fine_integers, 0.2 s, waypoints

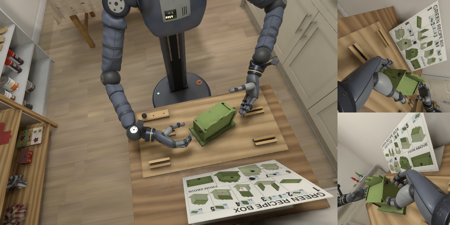R 562 -93 935, -29 94 -17, 96 28 -4, 43, tips 15 18 124, 21 77 126, 4 75 125, -13 75 122, -28 78 110. L 503 162 949, 31 -94 -13, -71 -32 63, 96, tips 15 12 123, 21 -107 124, 4 -105 126, -12 -106 122, -28 -103 103. Camera 816 -138 1685, -43 -1 -90, 24 96 -12
56172,-9253,93453,-11157,-14477,-8960,4280,1506,1825,12433,2082,7707,12559,353,7503,12522,-1290,7535,12173,-2791,7766,10965,50254,16203,94863,17121,-4962,8917,9600,1546,1223,12302,2108,-10684,12379,388,-10537,12562,-1221,-10561,12171,-2790,-10348,10273

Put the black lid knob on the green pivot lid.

54821,-10792,93080,-10420,-17044,-8457,4188,1515,1833,12435,2080,7511,12567,356,7509,12518,-1285,7461,12167,-2794,7784,10965,50243,15984,94560,17445,-6099,9154,9600,1559,1268,12311,2106,-10609,12431,395,-10587,12555,-1216,-10641,12143,-2790,-10417,10244
